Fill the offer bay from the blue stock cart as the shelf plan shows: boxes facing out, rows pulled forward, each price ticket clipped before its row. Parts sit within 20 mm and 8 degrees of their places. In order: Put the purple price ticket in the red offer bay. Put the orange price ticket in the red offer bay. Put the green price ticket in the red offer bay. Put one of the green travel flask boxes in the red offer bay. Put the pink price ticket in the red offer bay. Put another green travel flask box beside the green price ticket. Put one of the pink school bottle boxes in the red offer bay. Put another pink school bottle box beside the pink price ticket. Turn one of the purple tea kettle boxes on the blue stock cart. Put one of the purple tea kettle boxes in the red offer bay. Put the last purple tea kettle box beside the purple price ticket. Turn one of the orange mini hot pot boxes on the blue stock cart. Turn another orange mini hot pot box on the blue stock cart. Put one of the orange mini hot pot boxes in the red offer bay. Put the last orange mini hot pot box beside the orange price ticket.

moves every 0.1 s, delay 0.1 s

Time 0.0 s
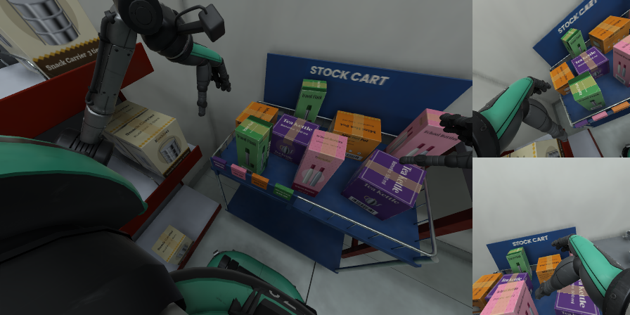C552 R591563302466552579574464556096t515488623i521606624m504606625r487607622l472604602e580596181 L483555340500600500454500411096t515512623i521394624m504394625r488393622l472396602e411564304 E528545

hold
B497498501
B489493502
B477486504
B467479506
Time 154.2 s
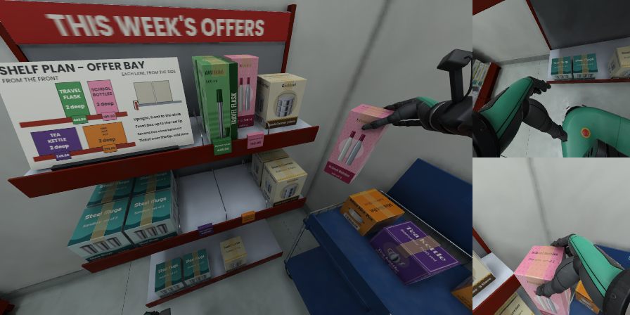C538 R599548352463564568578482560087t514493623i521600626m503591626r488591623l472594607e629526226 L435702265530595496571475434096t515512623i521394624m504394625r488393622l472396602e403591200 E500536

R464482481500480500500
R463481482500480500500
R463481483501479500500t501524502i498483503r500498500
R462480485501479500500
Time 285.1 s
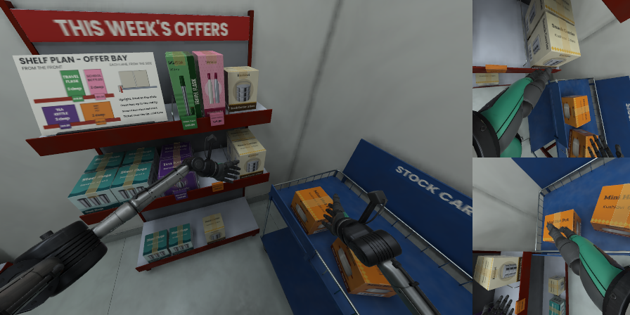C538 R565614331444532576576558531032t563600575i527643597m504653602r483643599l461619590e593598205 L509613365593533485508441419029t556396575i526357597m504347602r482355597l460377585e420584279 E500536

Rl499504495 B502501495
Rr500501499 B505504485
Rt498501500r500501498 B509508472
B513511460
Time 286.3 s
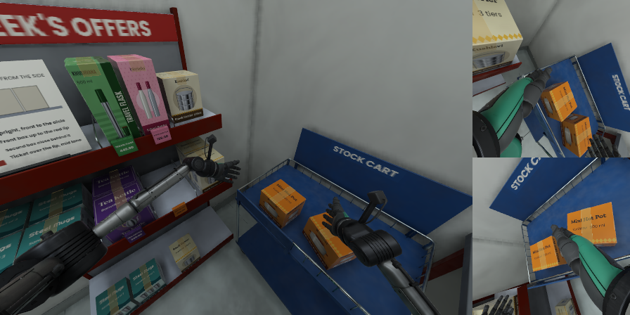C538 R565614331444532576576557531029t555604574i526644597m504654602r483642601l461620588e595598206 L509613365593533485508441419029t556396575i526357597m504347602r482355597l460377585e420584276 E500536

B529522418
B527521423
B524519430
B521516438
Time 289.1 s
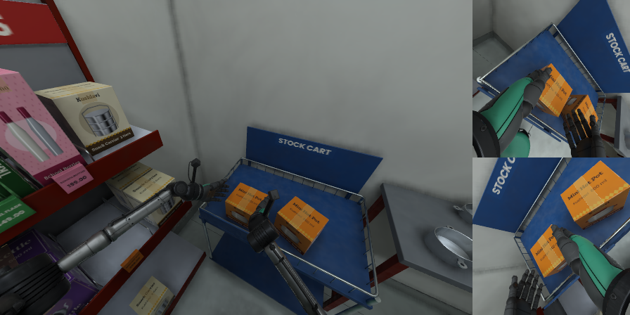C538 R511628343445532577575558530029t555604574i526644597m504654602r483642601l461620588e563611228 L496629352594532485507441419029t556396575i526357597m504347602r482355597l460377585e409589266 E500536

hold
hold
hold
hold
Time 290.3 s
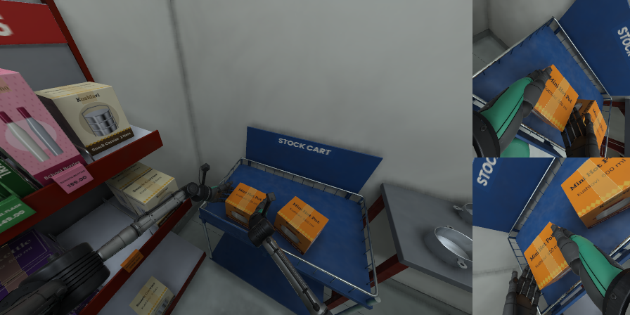C538 R514643352444533576575559530029t555604574i526644597m504654602r483643601l461620588e561611234 L501643360593532484507441419029t556396575i526357597m504347602r482355597l460377585e422592272 E500536

R500510509r499503496e496499508 L507509505
R495503506r499503495e495500507 L507504499
R492499505r499503495l499502497e494500506 L507500496
R491499505i500498502r499502495l499502497e494500506 L508500494r500501501
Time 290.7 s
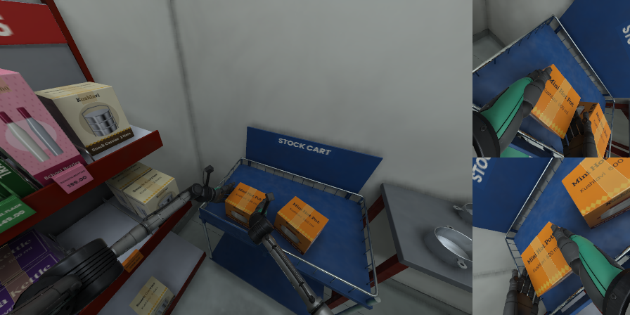C538 R514646356445534576576558529030t555604574i526644597m504654602r482644598l461622587e560611237 L504646362593533485508442419030t556396575i527356596m504346601r482355596l460377585e428592274 E500536

R490499505m500497503r499502496l499501497e493499506 L510500493
R489499506501500502500i500498502m500497503r500502496l499501498e493499506 L511500493r500501502
R490498505i500498502m500497502r500500499l499500498 L510500493i501503503m501502503l500502503
Rm500498502r501498502l499499499 Li501503504
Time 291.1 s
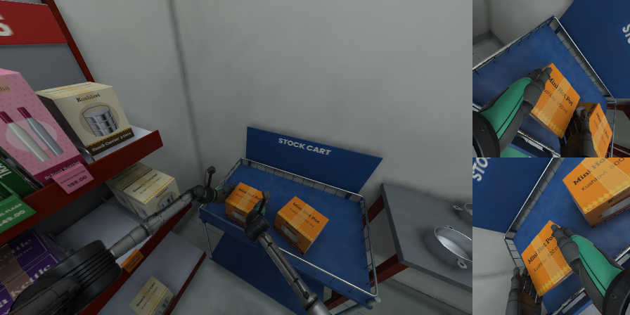C538 R513647357447535577577557527031t555604574i527646594m504655600r482647594l460625583e558611239 L505646361593535487510443419032t556396575i526354593m504344598r482352594l460375582e427593274 E500536

Rr500498504l499497502 Lr500504505
Ri500496505m500498502l499496502 Lm500505506r500505506l499503504
Ri500495505m500497504r500498504l499497502 Li500505507r500506507l499504504
Ri500495506m500496504r501498503l499498500 Li500506507m500505506l499504505
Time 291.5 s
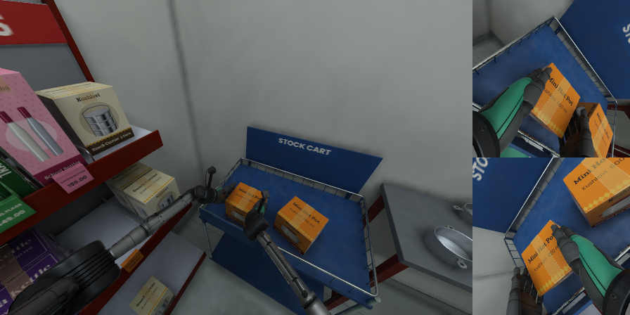C538 R512647357447536577577557527032t555604574i527646593m504656598r482648594l460625583e558610240 L505646361593535487510443418032t556396575i527353593m504344599r482352594l460374582e427593273 E500536

R494497501i500494506m500497504r501498503l499499499 L507500495m500506507
R495497500i501495506m500495505 L506500495i501505506l500505505
R496497500m500496505r500497504l499499501 L506499495i501506507m501506507r500506506l500506505
Ri500492509l500498502 L506499495i500506507
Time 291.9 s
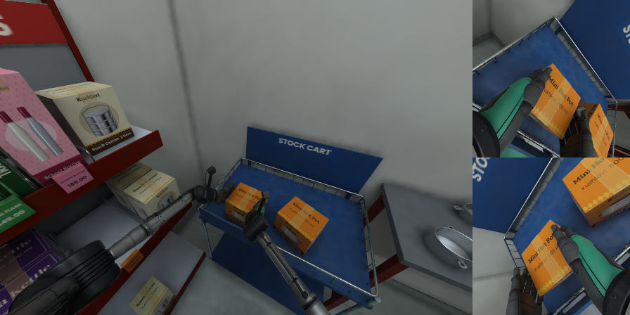C538 R513647357447535577577558527032t555604574i527646593m504656598r482648594l459624581e557610239 L505646361593535487510443418031t556396575i527355596m504346601r482354597l460376584e427592273 E500536

Rr500496504l500498503 Lr501505505l500504504
Ri500492509m500495506 Li501504504r501504505l500504504
R494498502i500494507m500494507l500498503 Lr501504505
Ri500493508r501494505l501498503 Lm501504504
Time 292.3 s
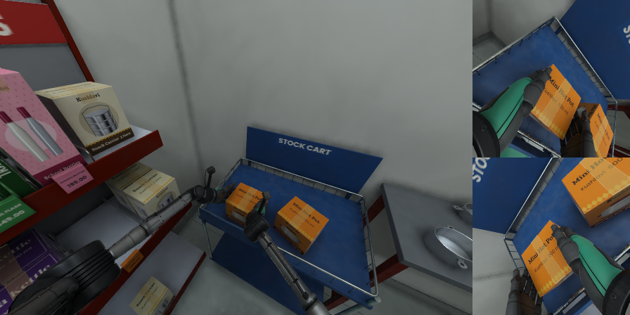C538 R513647357447535577577558526031t555604574i527645594m504655599r482647595l459624582e558611239 L505646361593535487510443419029t556396575i527357597m504347603r482356598l460378586e427592273 E500536

R494496502m500494507l501498504 L507498495i500504504r501504504
R493488502i500493508m500494507 L508490495
R493480502i500493508m500494507r500495505 L508481494m501503503l501503504
R493473502i500492509m500494507r500495506l501498503 L508474494r501503503
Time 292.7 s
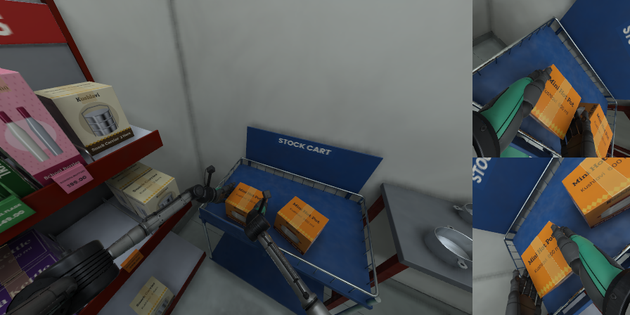C538 R513645356447535577577558526030t555604574i527644595m505654601r483645596l460624583e558611239 L504645361593535487511443419029t556396575i527357597m504347603r482356598l460379586e427592273 E500536

R494470501502496503500l501497504 L509472493
R496464500502495503500i499492508m500494506r500495506e512499503 L511467491499501497500l501502503
R499460498502493502500m500495505 L513462489499499497500
R503455495503490502500m500495505r500495506l501498503 L516457484498496497500l501502503
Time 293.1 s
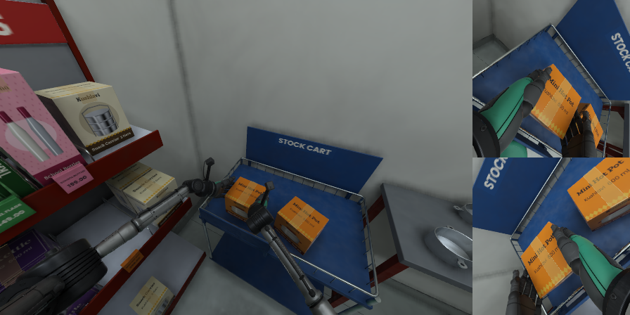C538 R514634356446536576577558527028t555604574i527643597m505653603r482644598l460623585e560610239 L505634361593535489512443419030t556396575i527356596m504347602r482355597l460377586e421590273 E500536

R505453491502487503500 L518454480498494497500l501502502
R505453485502485503500e535494499 L518454472499490497500
R504456479502482503500i500494506m500496504r501496504l501499502 L517457465499488497500i501505506
R504462473502480503500r501497504 L516463458499486496500m500504504r500503504
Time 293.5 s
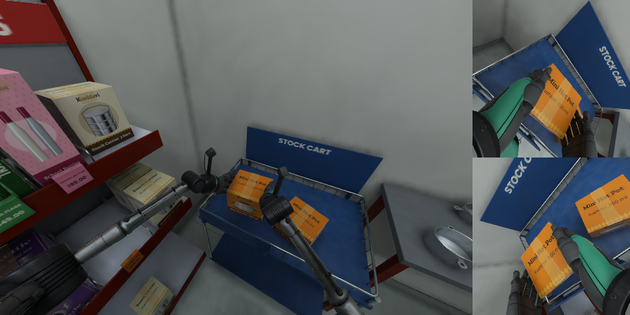C538 R517617351436535568572558538028t555604574i526642598m504652603r482644599l460623586e569609239 L508617354593536503524443422030t556396575i527356596m505347602r483355597l460377585e414589270 E500536

R504468468502478503500i500495506 L516468454499485496500e498516477
R505474466502477503500m500497503r501497503 L517474453499484496500e506519477
R508478466502477502500i500496505r501498503l501498503 L521478454500483496500r500503503e517522478
R515481468502477503500l501498501 L528482457500483496500m500504505r500504504e530524482
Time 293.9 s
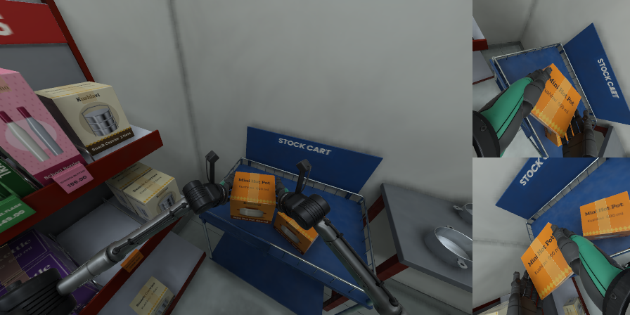C538 R521606338420535549560558555028t555604574i526642599m504652603r482644599l460623586e586605235 L512606339590536526543443430030t556396575i527356596m505346601r483355597l460377585e413594261 E500536

R521484470501478503500i500494506m500498502 L533483461500484496500
R521487477501482503500r501494506l501499500 L532486469500488496500i500506506
R516490484501486502500i501493506r501493507l501498502 L527489479500492496500
R506494490i501495505r501498502l500499501 L518494489500496497500i500506506
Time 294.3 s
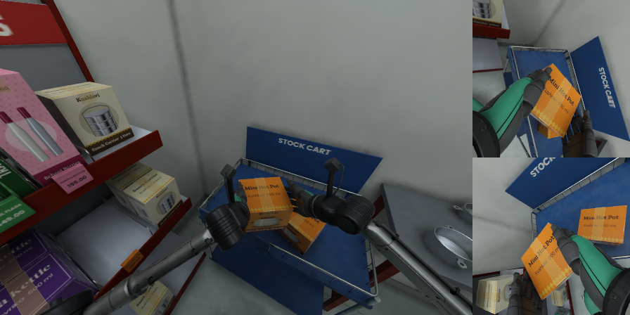C538 R530601327411535529545558568027t555604574i526642599m504652604r482644599l461623585e606592228 L521601326582535546557443441030t556396575i527356596m504346602r482355598l460378586e425603256 E500536

Ri501496503r501499500l500499501 L510496495
R493498497500497503500i501498502m501499501r501500499 Li500506507r500503503l500501501
Ri501498501l499500500
Rm501499501r501499500
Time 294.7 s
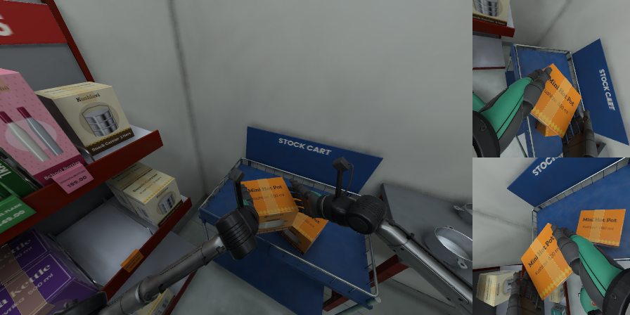C538 R532600326410535526542558569027t555604574i526642599m504652603r482644599l461622585e611587226 L523600325580535549560443444030t556396575i527356596m504346602r482355598l460378586e431605255 E500536

R494498498i501498502r501498500
Ri501497504r501498499l500500501 Li501506506 B500500502
Rm501499502 B499500510
Ri501497504 Li501506506 B497500522
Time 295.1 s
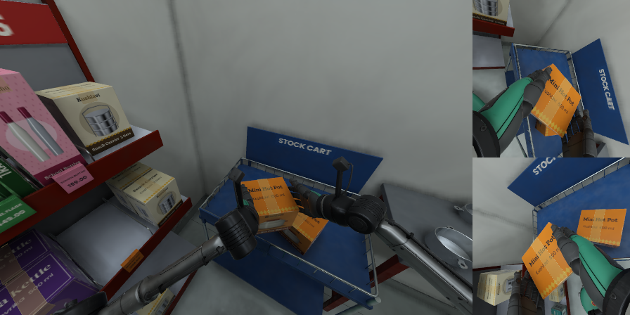C538 R531600326410534526542558570029t555604574i526644596m504653601r483645596l460624583e610587226 L523600325580535549559443444030t556396575i527356597m504347602r482356598l460378586e431605255 E500536

B495500534
Rl500496504 Ll500499500 B493500545
Rl500496505 Lr500502503 B492499556
Rr500498503 Lm499504504 B491499566
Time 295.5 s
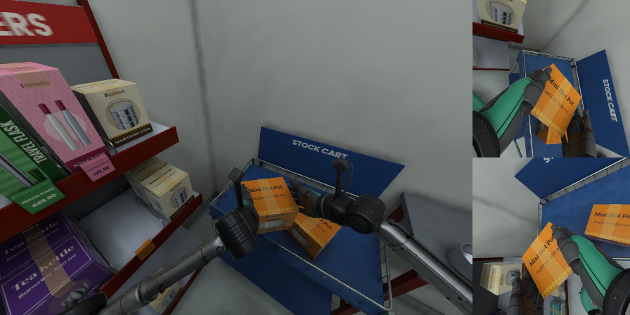C538 R531600326410534526542558570030t555604574i526644596m504654601r483645595l460624583e610587224 L523600325580535549559442444029t556396575i527357597m505347602r482356598l460377586e432605256 E500536

Ri502497504r500498504l500496505 B490499573
Lr500501501l500499499 B489499579
Ri502496504 B488499583
Ri501493507r500496505 B488499585
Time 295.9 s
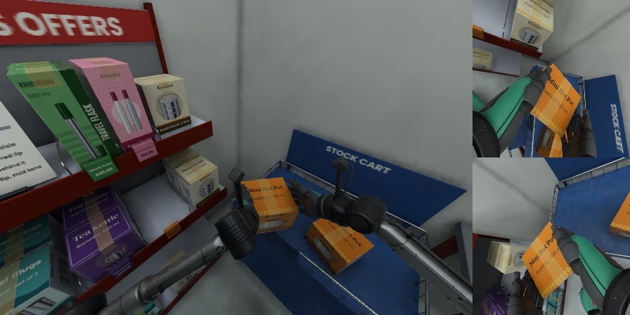C538 R532600326410534525542559569030t555604574i527644596m504654602r482645596l459624584e611587223 L523600325580535549559443444030t556396575i527356597m504347602r482355597l460377585e432605257 E500536

Ri501494506r500497504l501496504 Ll500499499 B488499585
Ri501497503 Lm500505505r501502503 B488499584
Rr500497504l502497503 Li501507507 B488499581
Lr501503503 B489499575
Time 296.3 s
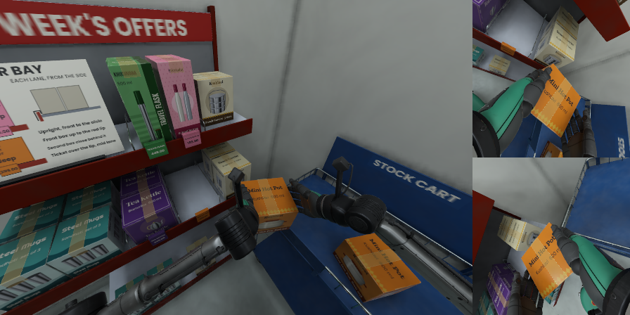C538 R532600326410534526542559569029t555604574i527643597m505653602r482644597l459623585e611587224 L523600325580535549559443444030t556396575i527356596m504346601r483354597l460376584e432605257 E500536

Rm500498501r501498503 Lm499505506 B491499568
Lr500505505 B492499559
Li500507507r500503502 B493499549
B494500538
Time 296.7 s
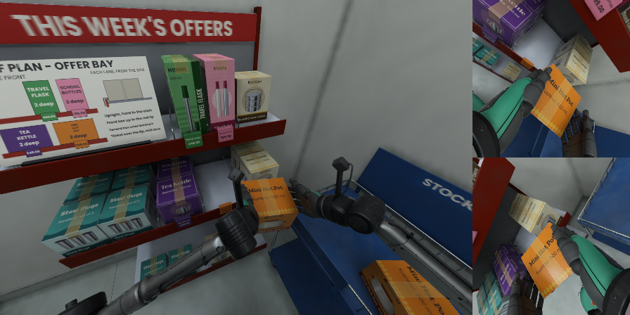C538 R532600326410534526542559569029t555604574i527644596m505653601r482645597l460623584e611587225 L523600325580535549559443444029t556396575i527357597m505347602r483355597l460376584e432605256 E500536

Ri501496504l502496504 Li500507507 B497500526
Rm500499502 Lr500504504 B498500513
Rl502496505 Lr499503503
Rm500498502l501497504 Li500507508
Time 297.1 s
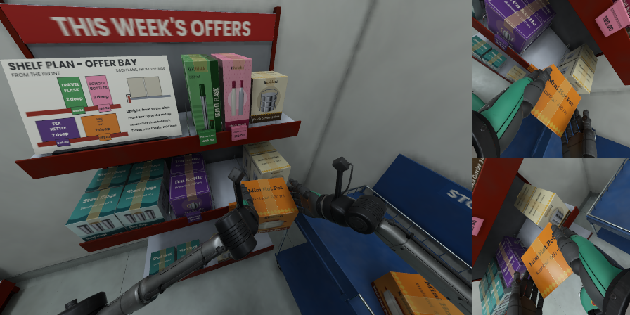C538 R532600326410534526542558569029t555604574i527643596m505653601r482645597l460623584e611587226 L523600325580535549559443444029t556396575i527357597m505347602r483356597l460376584e431605255 E500536

hold
Rm500498502r501497502l501496505 Li501506507
Rm500497504 Lr500502503
Rr501498502
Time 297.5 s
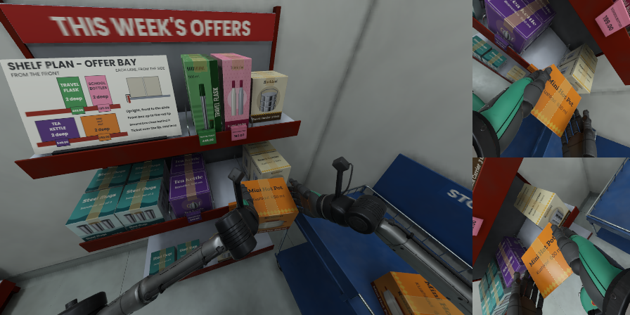C538 R532600326410534526542558569029t555604574i527643597m504653602r482645597l460623585e610587226 L523600325580535549559443444029t556396575i527357597m504347602r482356597l460376584e431605255 E500536

Ri501496504m500498503r501497503
Rr500498502 Lm499505505
Ri501496505m500498502r500497503 Lr500502503
Ri501495505r500497504l502496504
Ri501496505 L506498499501503497500i501506506
R492497497501497503500 L509497499501504496500
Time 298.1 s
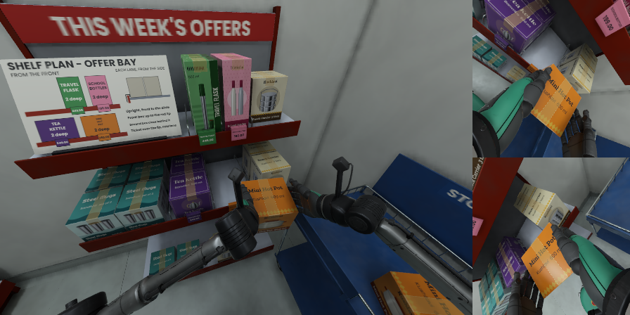C538 R532600326410534526542558569029t555604574i527643597m504653602r482645597l460623585e610587226 L523600325580535549559443444030t556396575i527356597m504347602r482355597l460376584e431605255 E500536

R488499496501496504500i501497504r500498503 L508499499r500502502
R479504496500495504500 L498504498500503496500r500503503
R469511496499495504500i501496505r500497504 L487511497500501496500i501508508l500501502
R460516497499494504500i501494506r500496504 L478517497499500496500i501509509r500504505
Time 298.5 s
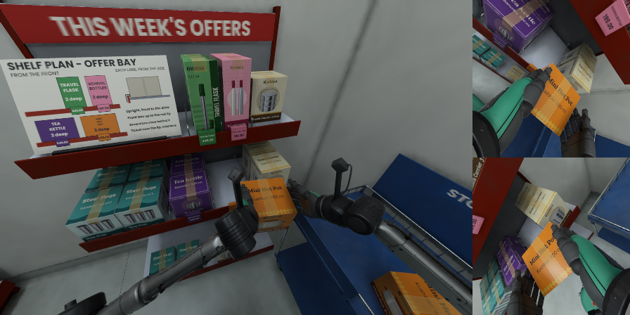C538 R530601325409534525541558570030t555604574i527645595m504655600r482646596l460624584e610588226 L523601325580535548559442443031t556396575i527355595m504345600r482353595l460375583e430605254 E500536

R456518498499493504500r500495505 L474518499500500496500m500507508r500505506e476501475
R457518504499493504500m500496505l501494506 L475517505500500496500m500508508l500501501e479500476
R461514512499494504500 L479513513500500496500m500508509
R468508521l501494507 L486507523i501509510
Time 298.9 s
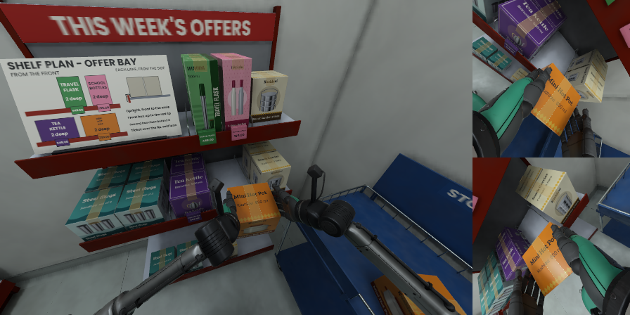C538 R518608326408534520537559571030t555604574i527645595m504655600r482646596l460624584e602595231 L511609325578535551561442447031t556396575i527355594m504345600r482353596l460375583e421605245 E500536

R473503527i501494507 L492504530m500508509l500502502
R477500530r501495505 L496500534i500510510m500509510l500503502
R478499531 L497499534i500511511l500503503
R479498530i501493507m501495505r501494506l502493507 L498498533i500511511m499510510l500503503e499493519
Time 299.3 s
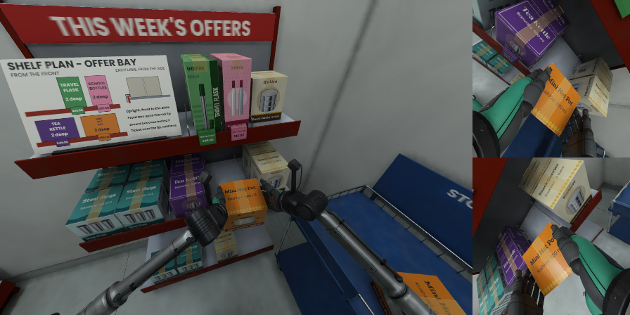C538 R511612337408534519536560572030t555604574i527645596m504655601r482646596l460624584e593600242 L503612336577536553562441448031t556396575i527355595m505345600r482354596l460376583e418603247 E500536

R479498530 L499498533501504496500i500511511r500505506l500503503e499492520
R478498530i501493507m501495505r501494506 L499498533e500492520
R478498531r501494506 L500498533l500503503e503493518
R478498531i501493507m500495505r501494507 L500498533i500511511r500506506e504493518
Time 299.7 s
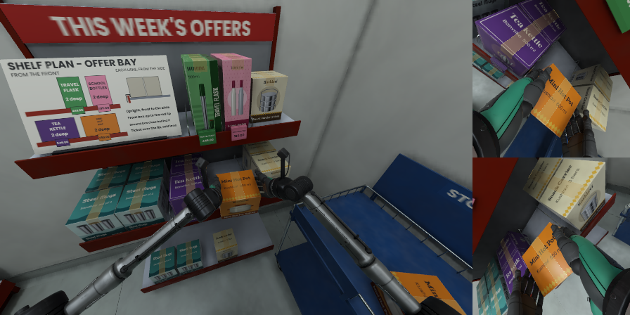C538 R507612351408534519537560571029t555604574i527644596m504654601r482645597l460623585e586600253 L498612350577536552563442448030t556396575i527356596m504347602r482355597l460377584e418600255 E500536

R477498530 L500498533l500503504e505493518
R477498530i501493507m500495506 L500499533l500502503e505492519
R477500527i501493508r500495506l501494507 L501501531r500505504l500502503
R479505521m501495506 L504505525
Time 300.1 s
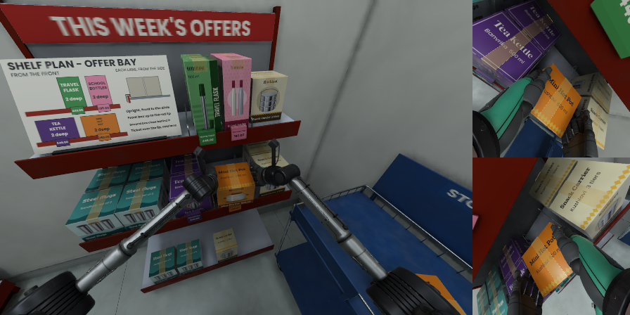C538 R503612365408534519537560571029t555604574i527643597m504653602r483645597l461622585e578598265 L494613363577537552563442449029t556396575i527357597m504347602r482356598l460378586e419597262 E500536

R482512512l501494506 L507511516l500501501
R485516503m501495505l500494506 L510514506m500508508
R487517497i500494506r501496505 L511515501i500511511r500503504
R487516495r500496504l498495505 L512513498m501508508r499503504
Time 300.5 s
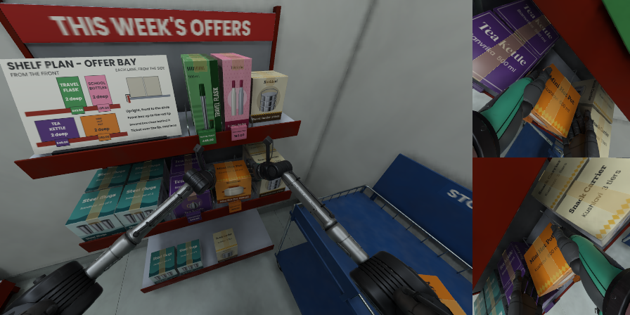C538 R501616372408535519537559572029t555604574i528643598m504653603r483645598l463622586e573596269 L491617371577536552563442449029t556396575i528356596m504347602r483356598l460378586e421596265 E500536

R487514494r500494505 L512511497
R487513494i497494507m500496505r499495504l497495505 L512512497r499504505
R486514494497496505500 L512512499r499504504
Ri496495506m499497504r497496503l497496504 L511508500i495510511m497507508
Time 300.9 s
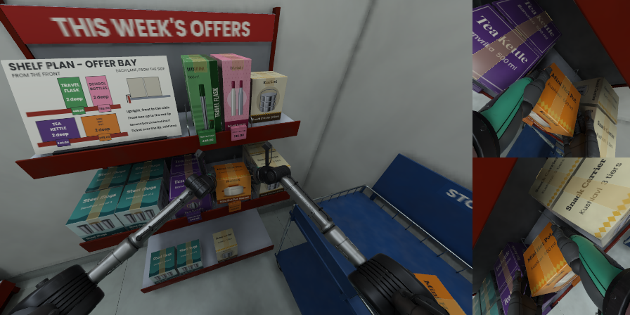C538 R501621373408535520538557573028t555604574i530643598m506652603r485644599l462622587e572597269 L491621372577536553563443447029t556396575i531357597m507347602r483356598l460378586e422598264 E500536

Ri496494506m499497503r496496503
Ri496493507m498496504r496496502l498496503 L511504499i494510510
Ri496493506r495496502l498496503 Li494510510m497507507
Ri496495505m498497503r496496502 Li493510510m496506507l499500501
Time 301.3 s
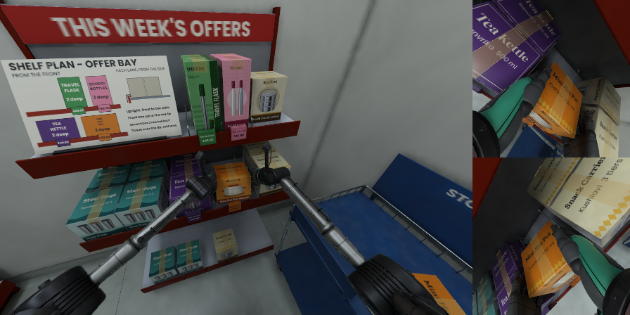C538 R501622373409535520538557573029t555604574i528643597m506653603r484644599l460622586e572597269 L491622372576536554564443448029t556396575i530357597m506347603r483356598l460378586e422598264 E500536

R487502494498497507500r497495503 L511501498500504494500i493509509m496506506r498503504
R488498493500497507500i496494506r498498501 L511497497502504495500
R488497490504496508500m498496504r498499501 L511495493507504497500i494509509r498503503l500500499e496502494
R489497486509496509500r499500500 L511495490512504498500l501500500
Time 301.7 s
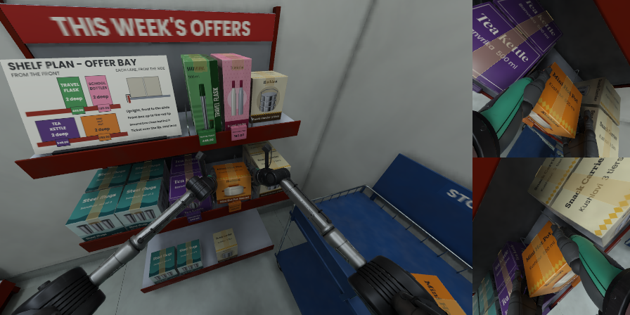C538 R500622372408534520537556574030t555604574i527644596m504654601r481644596l459623585e572597268 L492622371576536554564444447029t556396575i526357598m503347603r482356599l459377586e423598263 E500536

R489498483513496510500i498493508r501496505 L511496487515504499500m501505505
R489500483514496510500m501495506r502495506 L511497487515504500500i498509508r502502502
R488506487510496509500i500492508m502495506l501495506 L511502491512504499500i499509508
R487512492i500492509r503495506e502501496 L510510495507504497500i500509508m503505504l500499498
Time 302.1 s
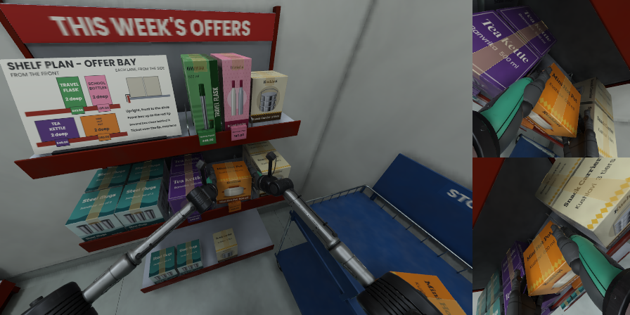C538 R501621369406526524533546583030t555604574i525645595m502654600r480645596l459623584e575601261 L492621367575531559566457439028t556396575i524357598m501348604r480357599l460378587e422601257 E500536

R486517494501496506500i500491509m503494506r502498503l501495506e501499502 L510515498m504505503r502501502
R486518495r502498504e500498504 L510518499i501508507m504504503l499499498
R488516494r501497504l500495505e499499503 L511515499m503504502r501501502l499499497
R488515494i498493507m499495505r500495506e499498503 L512512499i500510510r500501502
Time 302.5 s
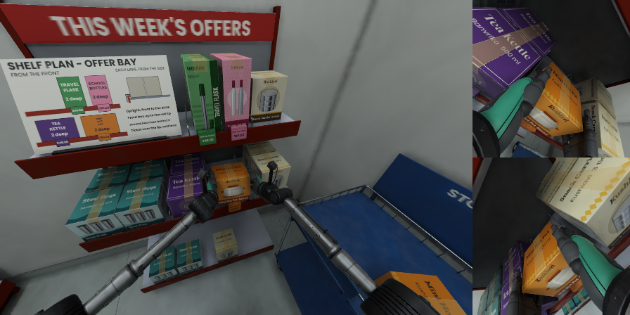C538 R501626368406521525532541585028t555604574i527643598m506653602r483645597l461623585e575602259 L492626366574529561567462437030t556396575i526356595m504346601r483355598l461378586e424604253 E500536

R488516494i498493507m498495506e499498504 L511513499m500504503r499501501l498499497
R487517494l498496504e499498504 L511515500t498499499m499502502r499502502l498499497
R487515495t497501501m497496504e499499503 L511515500t496498500i496510511l498499496
Rt497501501i497495505m497498502r498497503e499499504 Lt495498500m498501501r499503503l498498495
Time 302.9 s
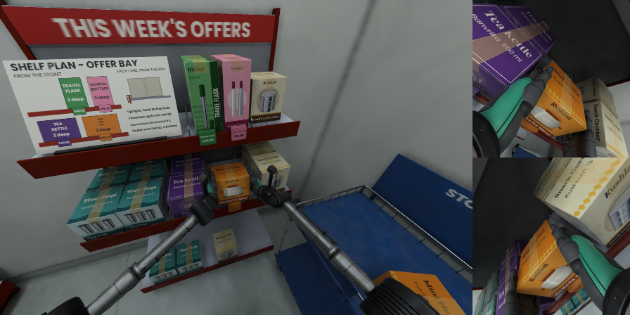C538 R501629369405521525532540586027t557604574i528641599m506651604r484644599l461622586e575602260 L491628367574529561568463436032t561398574i529355595m507347600r484355598l460378586e425604254 E500536

Rl497497503 Lt491497501i495510511m498502502r498502501l499498496
Rt499500501r497498503l497497503 Lt489496501i495511512m498502503r498503502l499499497
Rt498500501i497496504m498499502r497498502 Lt489496501i495512513m498506507r497503502
R486505495i497497504m498499501l497497503 L511509499499504494500t489496501i495513513m498506508r497502501
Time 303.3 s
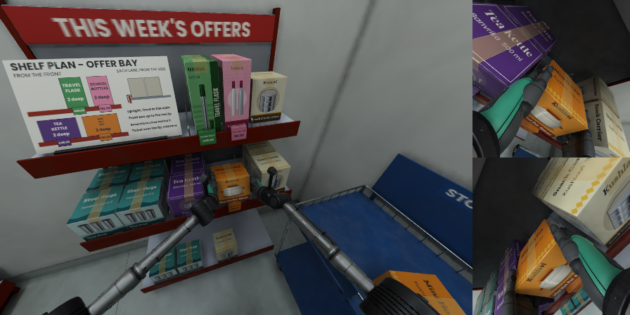C538 R501630369405521525532540586027t556604574i527641599m505652604r483644599l461622586e575602261 L492629367574529561568464436032t561398574i528355594m505346600r484355598l460377584e425604254 E500536

R487501494498496504500l497497503 L512506498501504494500m498503505r497502500l499499499
R488497493501495505500i497498503m499497503 L514503497503503495500t490497501i496513513m499504505
R490497491506493506500i497497503m499499501r498498501l497497503 L517502494508502496500t488496501i497514514m500506507r499501499
R493497489509492507500i499499500l498497503e517491505 L519501491512501497500r500502500l500501502
